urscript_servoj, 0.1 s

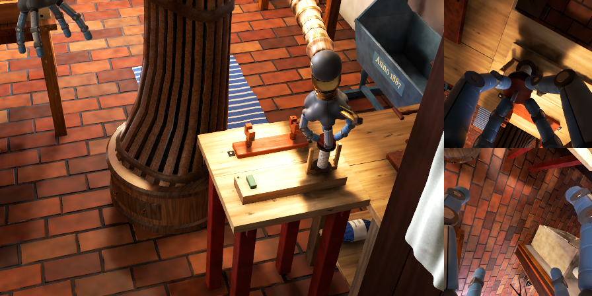R joints -15 9 -5 109 21 -103 -3, 570 44 329, 9 39 -92, 84 47 28, 195, tips 0 -110 179, 109 0 179, 0 109 179, -109 0 179. L joints -74 -38 109 69 25 -92 171, 260 845 182, -22 6 -97, 81 57 -15, 40, tips 0 30 177, 29 0 177, 0 -29 177, -30 0 177. Torso joints 697. Camera 1533 1362 1312, -61 -43 -67, -60 80 4
servoj([-0.2705, 0.1499, -0.0960, 1.8954, 0.3607, -1.7908, -0.0579]) # right
rq_move(0) # right
set_thumb([0.000, -0.110, 0.179]) # right
set_index([0.109, 0.000, 0.179]) # right
set_middle([0.000, 0.109, 0.179]) # right
set_ring([-0.109, 0.000, 0.179]) # right
servoj([-1.2987, -0.6662, 1.9058, 1.2036, 0.4298, -1.6012, 2.9884]) # left
rq_move(203) # left
set_thumb([0.000, 0.030, 0.177]) # left
set_index([0.029, 0.000, 0.177]) # left
set_middle([0.000, -0.029, 0.177]) # left
set_ring([-0.030, 0.000, 0.177]) # left
set_torso([0.697])

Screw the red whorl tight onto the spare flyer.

servoj([-1.2481, -0.6617, 1.8433, 1.2527, 0.4225, -1.5710, 2.8518]) # left
rq_move(223) # left
set_thumb([0.000, 0.019, 0.172]) # left
set_index([0.011, 0.000, 0.168]) # left
set_middle([0.000, -0.012, 0.169]) # left
set_ring([-0.012, 0.000, 0.168]) # left
